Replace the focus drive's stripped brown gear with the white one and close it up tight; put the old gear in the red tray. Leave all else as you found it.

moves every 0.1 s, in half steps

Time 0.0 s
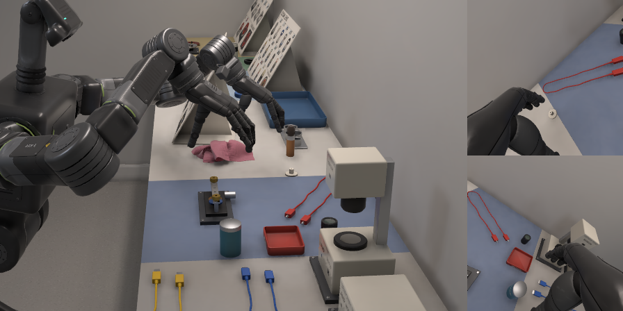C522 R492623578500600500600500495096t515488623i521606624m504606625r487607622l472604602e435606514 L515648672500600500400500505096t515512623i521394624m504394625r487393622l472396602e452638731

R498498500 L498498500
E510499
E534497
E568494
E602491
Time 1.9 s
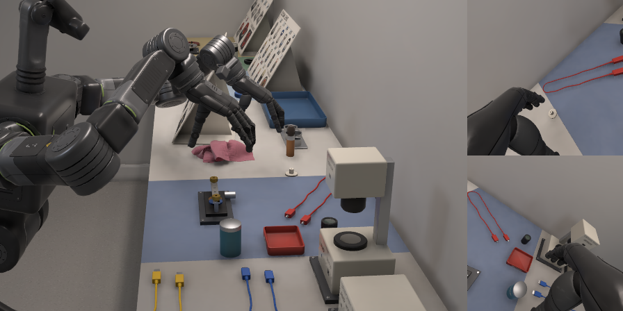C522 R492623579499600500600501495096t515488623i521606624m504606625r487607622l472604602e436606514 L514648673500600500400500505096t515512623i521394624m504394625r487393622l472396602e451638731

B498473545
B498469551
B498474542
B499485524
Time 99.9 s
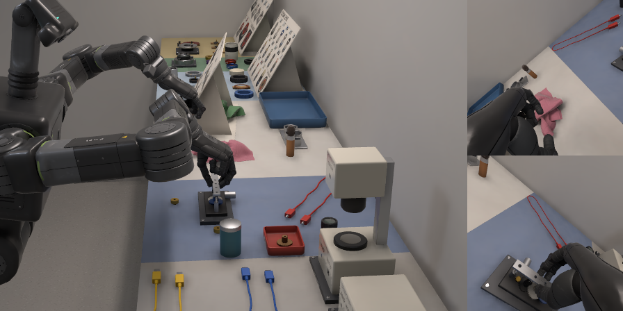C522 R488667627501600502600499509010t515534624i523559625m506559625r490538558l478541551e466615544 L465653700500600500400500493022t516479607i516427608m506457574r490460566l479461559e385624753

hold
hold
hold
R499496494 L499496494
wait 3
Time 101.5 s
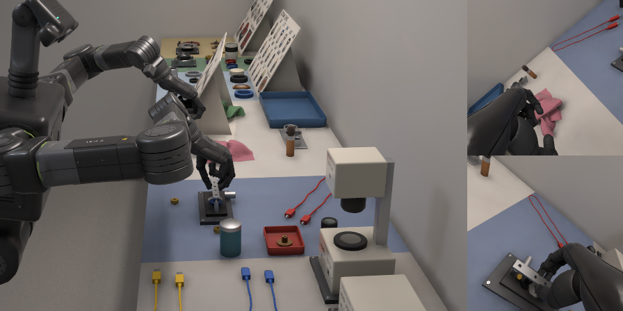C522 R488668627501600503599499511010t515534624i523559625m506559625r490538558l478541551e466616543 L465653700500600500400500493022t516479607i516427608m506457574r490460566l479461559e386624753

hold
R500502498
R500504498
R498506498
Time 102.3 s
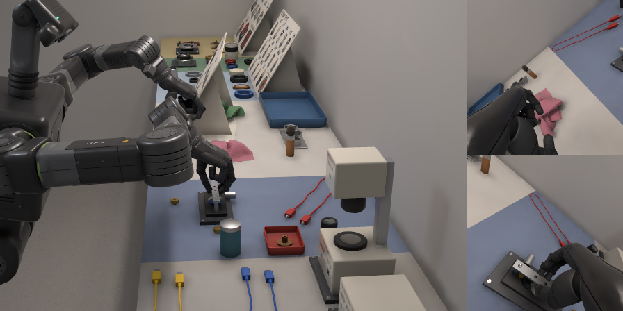C522 R488671627501600503599499511010t516534624i523559625m506559625r490538558l478541551e466617543 L465653700500600500400500493022t516479607i516427608m506457574r490460566l479461559e386624753

R498506498
hold
hold
Rt502521492i498490496m499489495
R498500498t501509497i499495499m500495498
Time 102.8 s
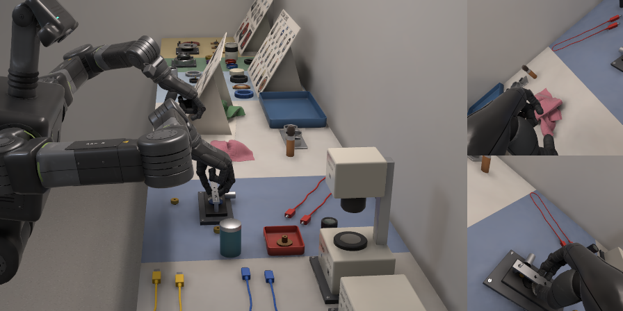C522 R488672627501600503599499511010t515534624i523559625m506559625r490538558l478541551e467618543 L465653700500600500400500493022t516479607i516427608m506457574r490460566l479461559e386624753

Rt500499500i501500500m501500500
Rt500499500i500501500m500501500
Rt500499500i500502500m500502500
R498496498t500498500i500502500m500502500
R498484498t500496500i500504500m500504500
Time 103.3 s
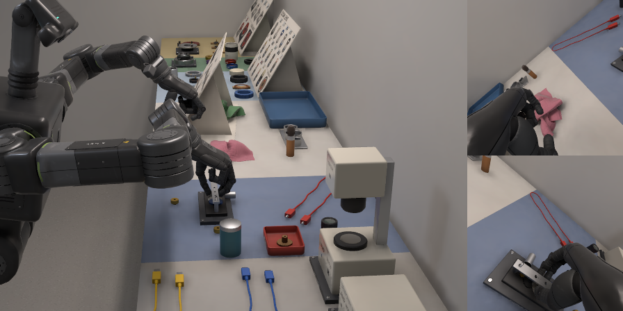C522 R488672627501600503599499511016t515531624i523562626m506562626r490538558l478541551e467618543 L465653700500600500400500493022t516479607i516427608m506457574r490460566l479461559e386624753

R498468498t500491500i500509500m500509500r500501503l500500503
R486454501t500488500i500512500m500513500r500500503l500499503
R470448507498502500500t500491500r500502505l501498506
R437458515r500501504e499464530
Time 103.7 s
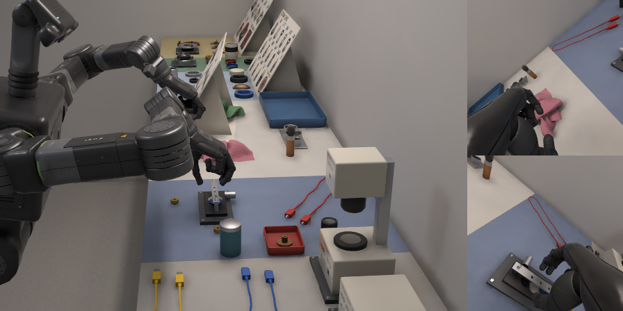C522 R485665628501600502599499510039t515520624i523573626m506574626r490538562l478540555e466614544 L465653700500600500400500493022t516479607i516427608m506457574r490460566l479461559e386624753

R410476524496502500500i500502500l500500503e502466546 L498498498
R394496529496502502500r500500502l500500502
R396512529496504502500r500501501l500500502
R425534520r500501501
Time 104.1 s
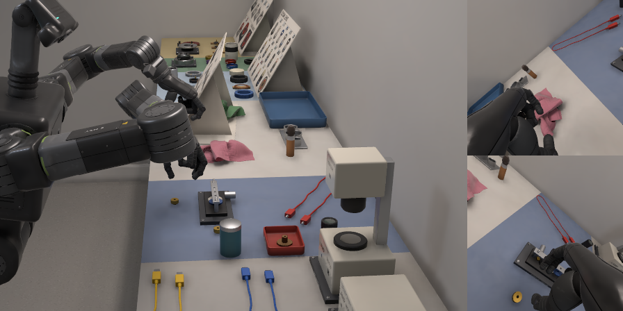C522 R466664633500600500600500508042t515518624i523575626m506575626r490540565l479539559e467609554 L465653700500600500400500493022t516479607i516427608m506457574r490460566l479461559e386624753

R455550510
R482554502
R494542499
R498522498
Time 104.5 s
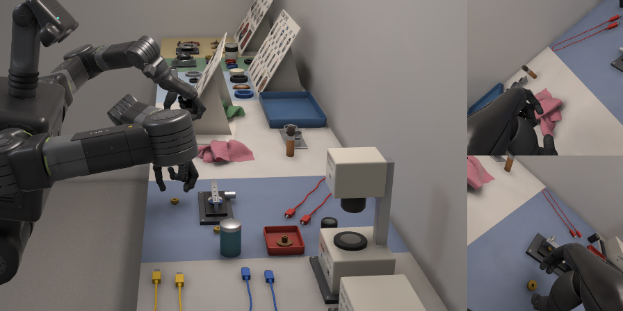C522 R463673634500600500600500508042t515518624i523575626m506575626r490540566l479540559e468614559 L465653700500600500400500493022t516479607i516427608m506457574r490460566l479461559e386624753

R498508498
hold
hold
hold
R498508498t500505500i500494500m500494500
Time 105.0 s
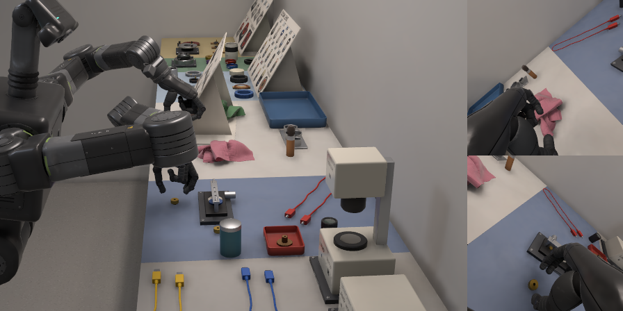C522 R462674634500600500600500508042t515518624i523575626m506575626r490540566l479540559e468614560 L465653700500600500400500493022t516479607i516427608m506457574r490460566l479461559e386624753

R498520498500502500500
R496530498t500505500i500494500m500494500
R496530500t500504500i500494500m500494500
R498526500t500504500i500494500m500494500
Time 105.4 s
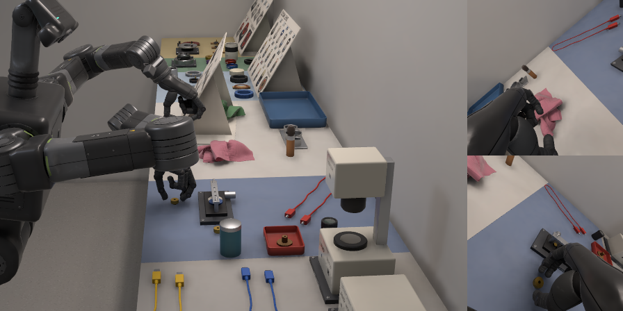C522 R462679634500600500600500507027t515524625i523567626m506567626r490540566l479540559e468617561 L465653700500600500400500493022t516479607i516427608m506457574r490460566l479461559e386624753

R498518498t500504500i500494500m500494500
R500510498t500505500i500494500m500494500
R498502498t500505500i500494500m500494500
Rt500505500i500494500m500494500
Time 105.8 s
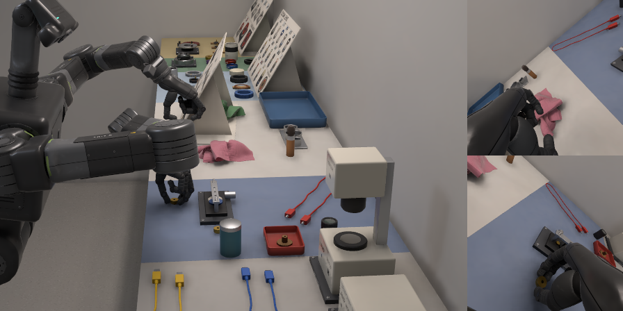C522 R462681634500600500600500507015t515530625i524560626m506559626r490540566l479540559e469619561 L465653700500600500400500493022t516479607i516427608m506457574r490460566l479461559e386624753

Rt500505500i500493500m500494500
Rt500502499i500498499m500498499
Rt500509497i499496498m500497498r500500499l500500499
Rt501515495i499495497m500495496r500500497l500500497
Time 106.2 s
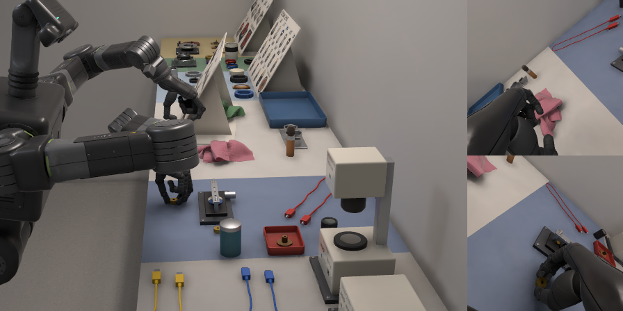C522 R462681634500600500600500507012t515531624i524557626m506558626r490540565l479540559e469619561 L465653700500600500400500493022t516479607i516427608m506457574r490460566l479461559e386624753

Rt501518494i498493497m499493496
R498496498t501516495i498492497r500500497
R498494498m499492497r500500497l501501498
R498488498i499491497l501501498
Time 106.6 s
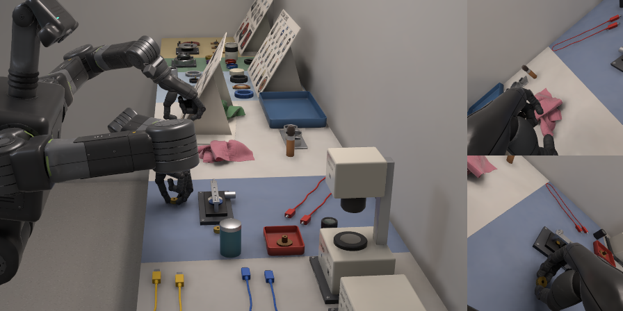C522 R462681634500600500600500507011t515532624i523558625m506557625r491540561l479540555e468618561 L465653700500600500400500493022t516479607i516427608m506457574r490460566l479461559e386624753

R500482498r500500497l501501498
R500476498r500500497l500500498
R500472498
R498470498r499501498l500500498
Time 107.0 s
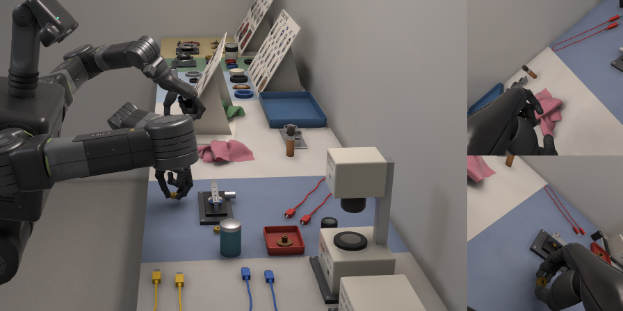C522 R462677634500600500600500507010t515532624i524557625m506557625r491540558l479540553e468616561 L465653700500600500400500493022t516479607i516427608m506457574r490460566l479461559e386624753

R498470498
R498480498
Rr500501499l500501499
R500496498
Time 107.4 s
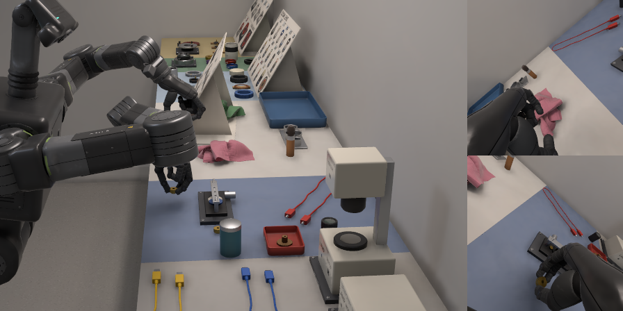C522 R462674634500600500600500507010t515532624i524557625m506557625r490541557l478541552e468614560 L465653700500600500400500493022t516479607i516427608m506457574r490460566l479461559e386624753

hold
Rr500501499
R498488498
R498472498
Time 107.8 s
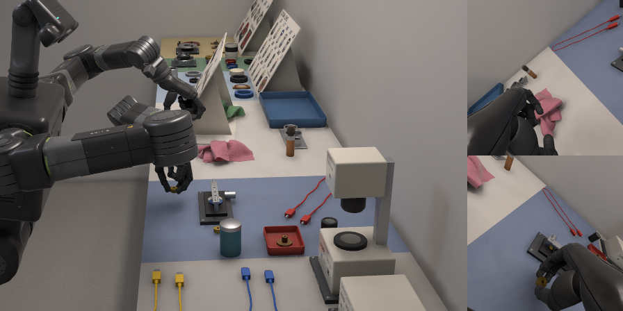C522 R462673634500600500600500507010t515532624i524557625m506557625r490542556l478542551e468614560 L465653700500600500400500493022t516479607i516427608m506457574r490460566l479461559e386624753

R506452499
R520440502
R545444506
R569462512
